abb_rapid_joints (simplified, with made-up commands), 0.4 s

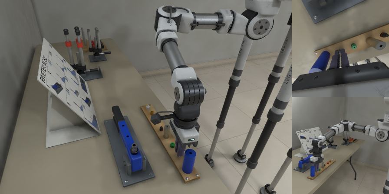R joints 11 94 -107 100 -89 73 -91, 643 308 798, 1 0 -100, 0 -100 0, 7. Torso joints 632. Base. Camera 856 709 1293, -20 -81 -55, -97 22 2
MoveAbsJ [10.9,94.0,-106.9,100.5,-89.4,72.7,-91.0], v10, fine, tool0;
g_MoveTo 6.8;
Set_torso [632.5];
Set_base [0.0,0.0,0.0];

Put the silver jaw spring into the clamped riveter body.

MoveAbsJ [11.3,96.0,-104.5,99.4,-86.6,74.7,-93.0], v80, fine, tool0;
g_MoveTo 0.4;
